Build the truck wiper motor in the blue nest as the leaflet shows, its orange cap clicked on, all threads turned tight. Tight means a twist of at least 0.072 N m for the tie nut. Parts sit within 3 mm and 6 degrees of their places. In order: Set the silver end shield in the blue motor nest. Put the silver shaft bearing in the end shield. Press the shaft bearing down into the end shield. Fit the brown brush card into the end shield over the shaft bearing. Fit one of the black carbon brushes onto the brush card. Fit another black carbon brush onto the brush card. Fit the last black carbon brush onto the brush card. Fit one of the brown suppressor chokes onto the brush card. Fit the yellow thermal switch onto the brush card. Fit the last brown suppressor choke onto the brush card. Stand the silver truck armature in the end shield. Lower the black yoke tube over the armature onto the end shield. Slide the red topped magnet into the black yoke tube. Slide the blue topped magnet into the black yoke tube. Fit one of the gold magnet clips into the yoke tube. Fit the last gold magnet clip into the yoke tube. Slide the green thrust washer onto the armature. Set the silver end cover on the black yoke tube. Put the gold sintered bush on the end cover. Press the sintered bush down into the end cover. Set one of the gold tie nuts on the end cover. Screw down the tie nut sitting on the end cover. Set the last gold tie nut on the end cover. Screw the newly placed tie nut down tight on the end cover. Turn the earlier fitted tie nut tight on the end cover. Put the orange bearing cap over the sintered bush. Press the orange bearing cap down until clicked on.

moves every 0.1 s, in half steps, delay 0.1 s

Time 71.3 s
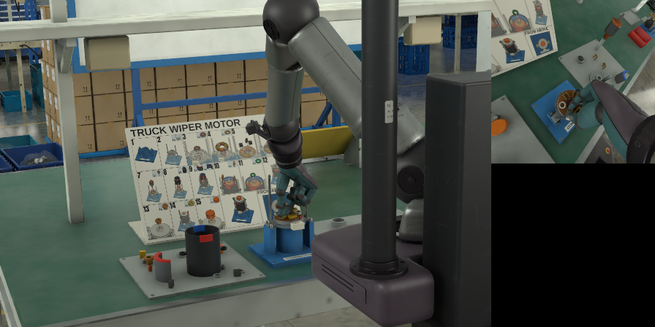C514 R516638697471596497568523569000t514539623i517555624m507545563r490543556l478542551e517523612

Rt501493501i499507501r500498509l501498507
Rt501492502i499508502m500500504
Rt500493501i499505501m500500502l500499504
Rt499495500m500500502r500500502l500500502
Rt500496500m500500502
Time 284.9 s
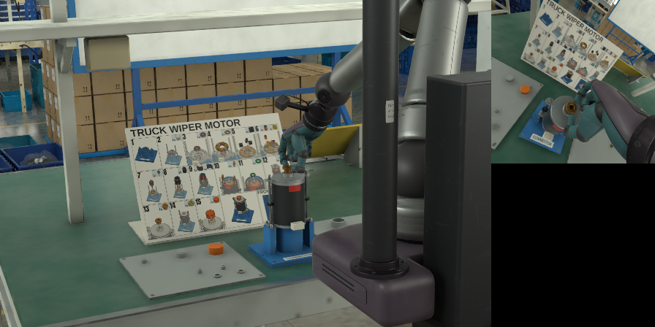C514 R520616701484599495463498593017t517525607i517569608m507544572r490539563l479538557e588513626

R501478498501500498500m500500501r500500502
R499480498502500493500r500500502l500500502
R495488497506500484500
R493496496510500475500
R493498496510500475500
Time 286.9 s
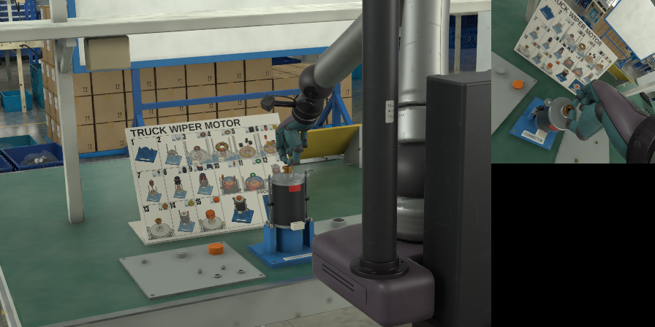C514 R519613701500600502463498593000t518536607i518557608m507544574r490540566l478539559e577508620

Rt500501499i500499500m500500501
Rt500506497i501494497m500500499r500501499l501501499
Rt500499501i500503501m500500501r500500501l501500500
Rr500500501l500500501
Ri499503502l500500501
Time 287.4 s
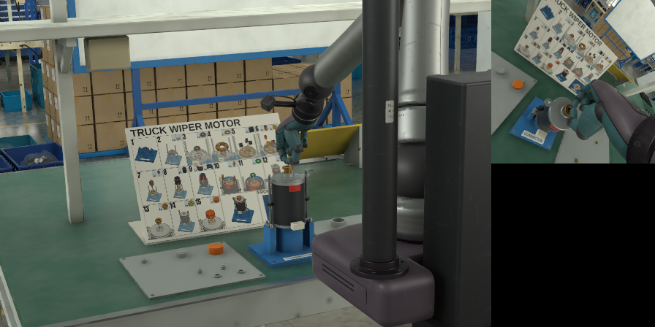C514 R519613701500600502463498593000t518539605i519554607m507543574r490540566l479539559e577508620

hold
hold
R501504498
R501510498
R501514498
R501516498
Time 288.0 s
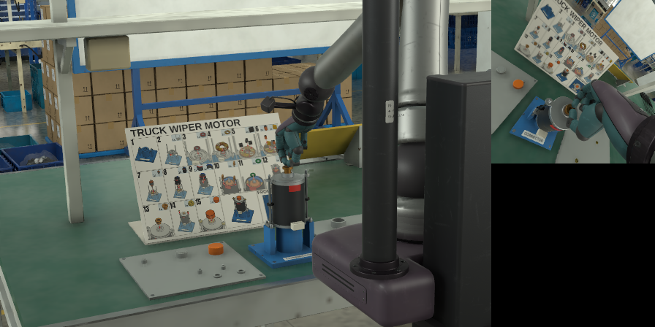C514 R519614701500600502463498593000t518537606i519556608m507543574r490540566l479539560e576508620

R503518495
R503522495t500500501
R505524497i500501501
R505528497t500499503
R505532497t500501501i500498500m500500499r500500499l500500499
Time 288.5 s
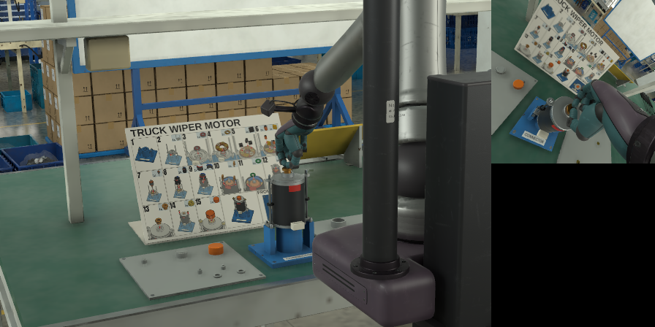C514 R519615701499600503463497593000t517539604i519556606m507543574r490540566l479539560e575508621

R505532495t501506498i501493497m500500497r500500497l500500498
R505532495t502511495i502488494l501500497
Rt503512495i503487494m500500497r500500497
Rt503512495m500500497r500500497l501501497
Ri503486494m500500497r500500497
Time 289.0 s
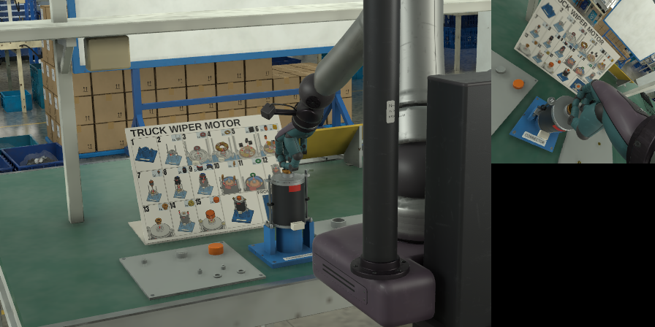C514 R519617701499600503463497593000t517543601i519554603m507544571r490540563l479539557e573509622

Ri503486494m500500497r500500497l500500498
Ri503487495m500500497r500500497l500500498
R507528496t503510496i502488495m500500497l500500498
R507532496m500500497r500501498l500501498
Rt503509497i502489496m500500497
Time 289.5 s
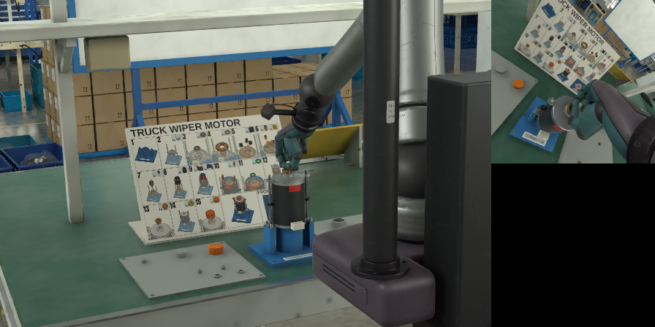C514 R519617701499600503463496593000t517543601i520554604m507544566r490540558l479540553e573509622

R507530494t502509497m500501498r500501499l500501499
Rr499501499l500501499
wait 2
R507530496m500501499r500501499
R507532496
R507534496
hold
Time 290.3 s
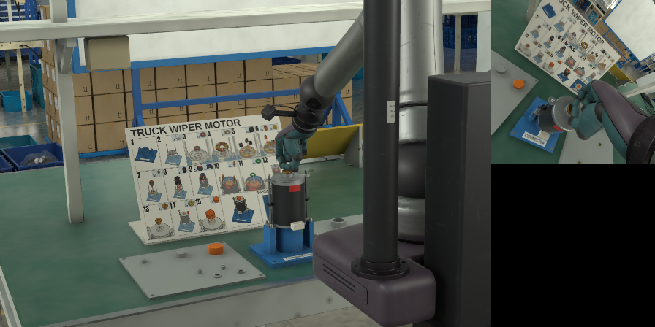C514 R519617701499600504463496593000t517543601i520554603m507545562r490542556l478541551e573509622

Rt503510496r500501499
Rt503511496i502487495
R507532494495500497500t503512495
Ri502486494
hold
hold
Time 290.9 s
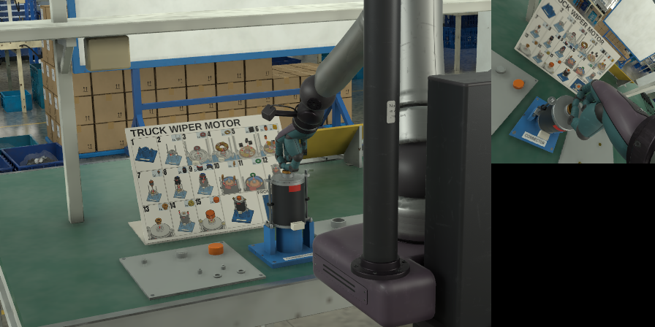C514 R519617701498600504463496593000t517543601i520554603m507546562r490543556l478541551e573509622

R505518497
R505504497i502487494
R504494499t502507498i501491497m500499503r500499502l500499501
R504484499t501496502i499502501m499499506r500498506l501499503
R508470500t500487503i498512503m499498508r500497507l501498507
R514460498500496500500t500487503i498513502m500499505r500499507e538496486
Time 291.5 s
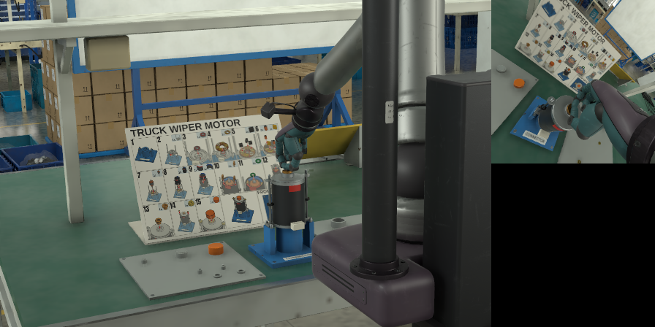C514 R519616701500600502463498593000t517542603i520553605m507544565r490541558l478541552e575509622

R537468500500486500500t500490503
R563486502500476500500m500500502r500500502l500500502
R590514505500466500500m500500504r500500502
R607536504500460500500t500499500r500500501l500500501
R613552505501458502500e678596525
